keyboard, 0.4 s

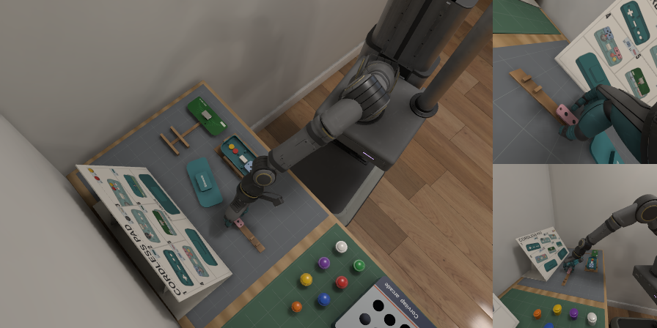R 4 1255 336, 0 100 0, -76 0 -65, 21, tips 13 16 105, 13 63 105, 5 37 62. Base. Camera 1275, 3 93 38, 100 -3 0

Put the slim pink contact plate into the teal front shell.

> x9 thumb 0 7 1 index 0 -4 1
